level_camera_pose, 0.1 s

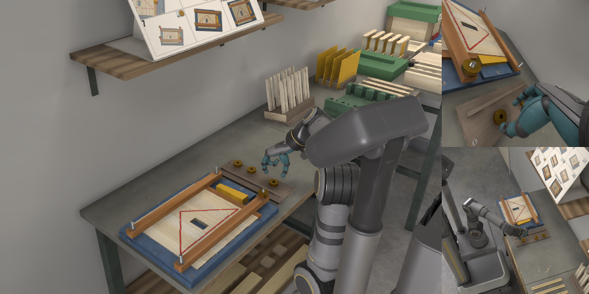R 156 750 1054, 0 100 0, -93 0 36, 24, tips 12 13 105, 13 64 105, 6 36 62. Base. Camera 807, 0 53 85, 100 1 0
R539688513500600500407500536024t500500500i500500500m500500500 B500500500

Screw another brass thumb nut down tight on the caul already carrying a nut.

R539688514500600501407500537024
